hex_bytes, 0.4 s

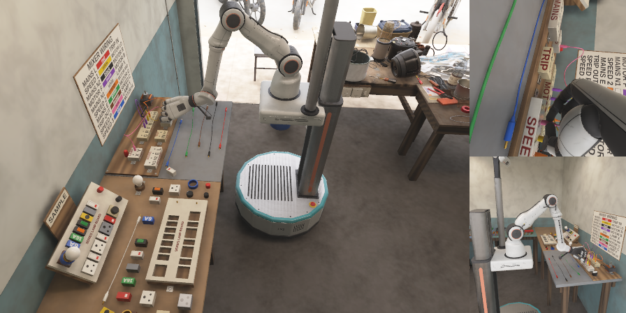R -384 1080 1410, -62 55 56, -70 -5 -71, 0, tips 19 61 154, 25 85 157, 9 64 89, -14 61 79, -31 59 72. Base. Camera 1132, 0 71 71, 100 0 0

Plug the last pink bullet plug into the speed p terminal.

78D8387C2800800800FB27B25D48F67B39918E18007EE88C8017D58788027DF85A800800800
